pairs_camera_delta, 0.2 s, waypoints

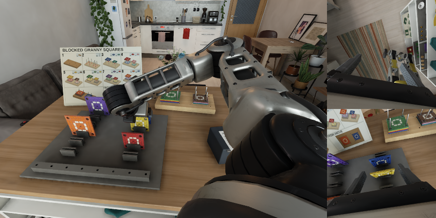R -99 17 583, 7 20 98, 100 5 -8, 90. L -397 284 -54, 0 83 56, 60 -45 66, 110. Base. Head -53 34. Camera 446, 0 -83 -56

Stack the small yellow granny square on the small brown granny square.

R: position x=+0 y=+25 z=+19 rotation rx=+0.1 ry=+0.2 rz=+0.3 | L: position x=+0 y=-1 z=+1 | base forward=+0 left=+0 turn_left=+0.0 | head pan=+0.1 tilt=+0.0
